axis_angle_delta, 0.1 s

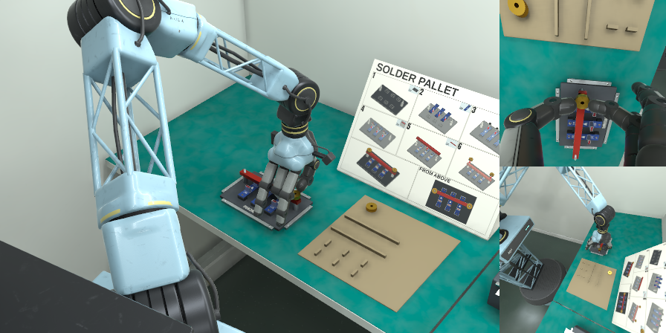R 700 137 56, -3 0 -100, -98 17 3, 18, tips 0 -22 158, 30 94 176, 0 19 161, -30 102 174. Camera -319 -404 1022, 67 43 -61, 50 -86 -6

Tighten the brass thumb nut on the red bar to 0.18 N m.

position: 0.0 -0.1 0.0; rotation: 0.00 0.00 1.00 9.3; gripper: 2.2; thumb: 0.0 -0.2 0.0; index: 0.0 0.9 -0.5; middle: 0.0 0.3 0.0; ring: 0.0 0.6 -0.5
